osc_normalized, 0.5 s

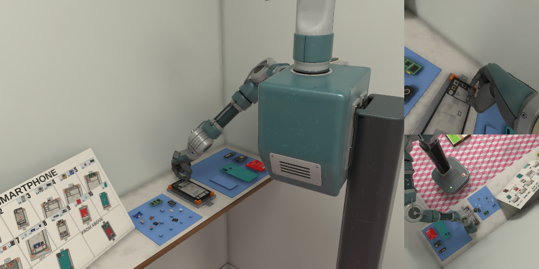R 611 -237 879, 0 0 -100, 98 -19 0, 0, tips 17 36 107, 19 54 108, 6 44 64, -10 42 57, -22 42 52. Base. Camera -190 711 1630, 54 -74 -41, -82 -57 -5

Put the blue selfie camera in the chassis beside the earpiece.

[-0.004, -0.001, -0.012, 0.003, 0.003, -0.206, 1.00, 0.000, 0.000, 0.000, 0.000, 0.000, 0.000, 0.000, 0.000, 0.000, 0.000, 0.000, 0.000, 0.000, 0.000, 0.000, 0.000, 0.000, 0.000]
